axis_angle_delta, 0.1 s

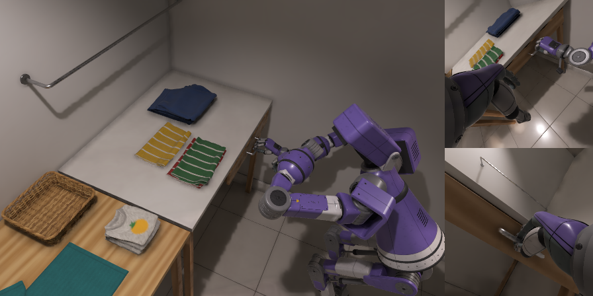R 687 -106 739, 82 17 -55, 54 11 84, 0, tips 15 44 122, 21 53 124, 5 52 124, -12 57 121. L 421 85 905, -11 -1 -99, -99 10 11, 70, tips 15 -4 124, 21 -90 126, 4 -89 125, -12 -91 121. Base. Camera 60 1131 2032, 41 -60 -69, -80 -60 5

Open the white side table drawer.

right position: -1.3 -0.4 0.5; rotation: 0.07 -0.96 -0.27 0.4; thumb: 0.4 2.7 -1.4; index: -0.2 -1.8 -0.8; middle: 0.0 -0.5 -0.3; ring: 0.0 -0.3 -0.1
left position: -0.1 0.0 0.0; rotation: 0.16 -0.98 0.10 0.1; gripper: 7.0; thumb: 0.0 0.0 0.0; index: 0.0 0.0 0.0; middle: 0.0 0.0 0.0; ring: 0.0 0.0 0.0
base: 0.0 0.0 0.0
